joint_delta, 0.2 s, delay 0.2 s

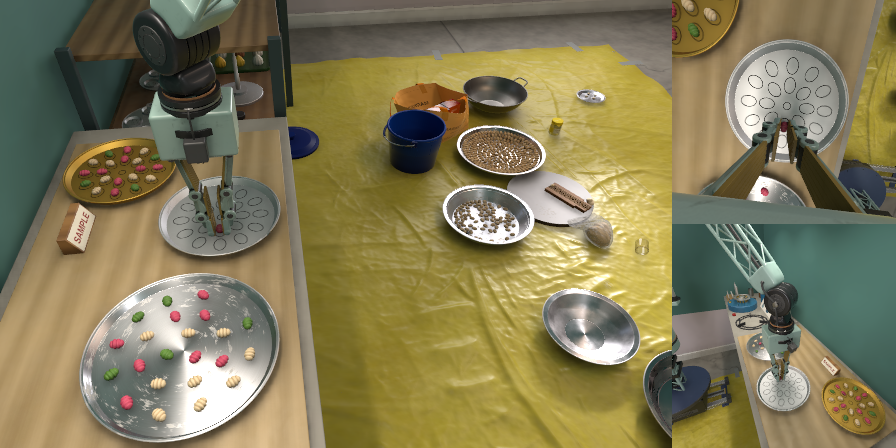R joints -48 57 82 0 41 47, 641 673 43, 0 0 -100, 2 -100 0, 14. Torso joints 147. Camera -53 538 658, 73 -8 -68, -11 -99 0

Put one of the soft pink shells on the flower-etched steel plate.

R500501500500499500508
